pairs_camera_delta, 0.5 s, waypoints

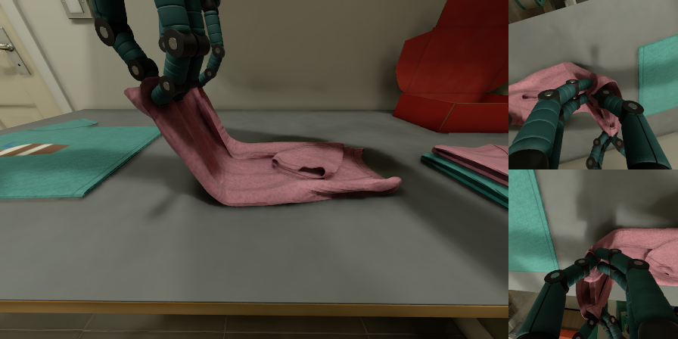R -102 -158 285, -11 84 52, 99 8 9, 0, tips 0 -2 145, 12 11 146, -12 13 145. L -95 -84 170, -11 78 61, -94 -27 18, 0, tips 0 4 145, 12 -9 146, -12 -9 147. Base. Head 0 31. Camera 162, 0 -85 -52

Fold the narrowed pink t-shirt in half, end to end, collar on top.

R: position x=+55 y=-17 z=-7 rotation rx=-0.2 ry=-1.0 rz=+1.8 thumb thumb_x=+0 thumb_y=+25 thumb_z=-16 index index_x=+0 index_y=-21 index_z=-10 middle middle_x=+0 middle_y=-18 middle_z=-8 | L: position x=+54 y=-17 z=-7 rotation rx=+0.7 ry=+0.8 rz=+4.1 thumb thumb_x=+0 thumb_y=-25 thumb_z=-16 index index_x=+0 index_y=+19 index_z=-9 middle middle_x=+0 middle_y=+22 middle_z=-11 | base forward=+0 left=+0 turn_left=+0.0 | head pan=-0.1 tilt=-0.1
